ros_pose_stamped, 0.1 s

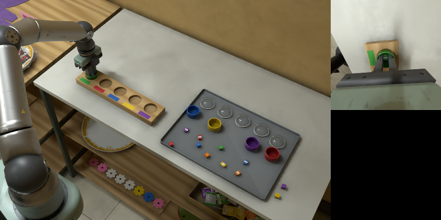R 573 248 35, 0 -1 -100, 100 -4 0, 14. Base. Camera -219 -618 1181, 54 34 -77, 54 -84 1
pose: {position: {x: 0.5731, y: 0.2484, z: 0.0352}, orientation: {x: 0.723, y: 0.691, z: -0.003, w: 0.001}}
gripper: {position: 0.0140}
base: {forward: 0.0000, left: 0.0000, turn_left: 0.000}

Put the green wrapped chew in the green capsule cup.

pose: {position: {x: 0.5708, y: 0.2481, z: 0.0361}, orientation: {x: 0.722, y: 0.691, z: -0.002, w: 0.002}}
gripper: {position: 0.0260}
base: {forward: 0.0000, left: 0.0001, turn_left: 0.000}
